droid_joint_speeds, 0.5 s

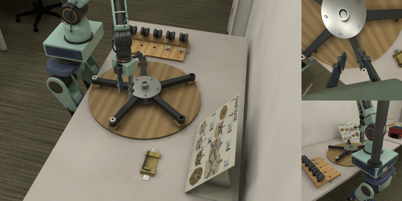R joints 0 30 -43 121 32 40 49, 356 -241 120, 0 -1 -100, 92 -39 1, 44. Torso joints 387. Base. Camera 724 -1263 1116, -17 69 -70, 97 25 1

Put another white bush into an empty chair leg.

[-0.77, -0.15, -0.08, 0.26, -0.03, -0.12, 0.64, 0.68, 0.001, 0.000, 0.000, 0.000]
